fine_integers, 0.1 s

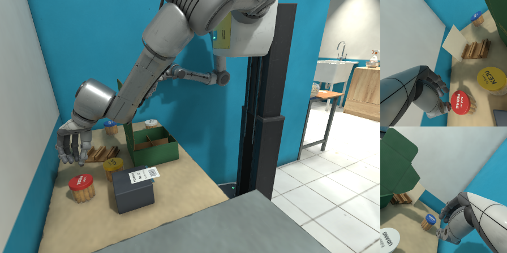R 483 -249 198, 45 12 -88, 85 23 47, 22, tips 15 31 134, 25 70 135, 7 70 135, -11 70 131. L 688 321 145, 16 15 -98, -73 69 -1, 22, tips 15 -32 134, 25 -70 136, 6 -70 136, -11 -70 131. Base. Camera 454 915 467, -18 -91 -38, -98 21 -2
48250,-24864,19820,16971,22190,5527,2217,1539,3145,13438,2508,7005,13496,676,6958,13540,-1126,7016,13147,68766,32138,14519,-11627,26943,1087,2178,1544,-3172,13430,2493,-6984,13570,616,-6957,13562,-1100,-7041,13105,0,0,0

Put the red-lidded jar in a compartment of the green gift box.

48247,-24883,19816,16962,22194,5535,2243,1559,3071,13447,2509,7097,13480,675,6971,13546,-1123,6963,13153,69564,31869,11891,-11616,26886,1109,2172,1520,-3107,13399,2492,-6986,13568,614,-6953,13564,-1098,-7043,13102,5,0,-3
